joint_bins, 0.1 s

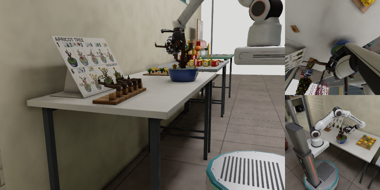R joints 35 49 79 -2 113 12, 581 -112 954, 0 100 -3, -20 -3 -98, 8, tips 22 51 176, 34 81 178, 9 80 177, -14 61 80, -31 59 72. Torso joints 529. Base. Camera 128 1374 945, 39 -90 -19, -92 -39 -2

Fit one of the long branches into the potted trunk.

130 126 134 135 121 119 0 128 128 128 128 128 128 128 128 128 128 128 128 128 128 128 128 128 128 128
